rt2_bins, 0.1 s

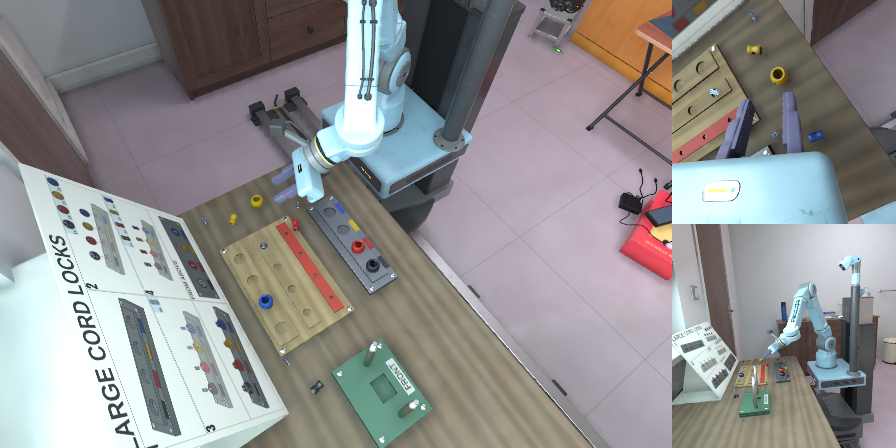R 479 207 58, 71 -31 -63, -41 -91 -1, 34. Base. Camera 682 671 695, -32 -43 -85, -83 55 4

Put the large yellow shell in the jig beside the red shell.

0 130 126 127 128 128 127 133 128 128 128
